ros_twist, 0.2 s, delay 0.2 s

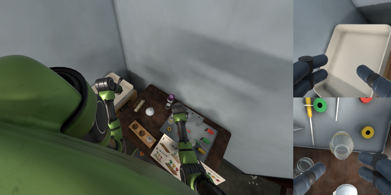R 514 8 183, -1 0 -100, -100 -5 1, 45, tips 0 -32 146, 12 30 147, -12 30 146. L 399 482 411, 46 63 -63, 14 -75 -65, 40, tips 0 29 145, 12 -28 146, -12 -27 147. Base. Camera 92 35 1043, 45 26 -86, 50 -87 0

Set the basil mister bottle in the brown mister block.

right_twist: {linear: {x: -0.004, y: 0.000, z: -0.001}, angular: {x: 0.00, y: 0.00, z: 0.00}}
right_gripper: {position: 0.045}
right_thumb: {thumb_x: 0.000, thumb_y: 0.000, thumb_z: 0.000}
right_index: {index_x: 0.000, index_y: 0.000, index_z: 0.000}
right_middle: {middle_x: 0.000, middle_y: 0.000, middle_z: 0.000}
left_twist: {linear: {x: 0.000, y: 0.000, z: 0.000}, angular: {x: 0.00, y: 0.00, z: 0.00}}
left_gripper: {position: 0.040}
left_thumb: {thumb_x: 0.000, thumb_y: 0.000, thumb_z: 0.000}
left_index: {index_x: 0.000, index_y: 0.000, index_z: 0.000}
left_middle: {middle_x: 0.000, middle_y: 0.000, middle_z: 0.000}
cmd_vel: {linear: {x: 0.000, y: 0.000}, angular: {z: 0.00}}
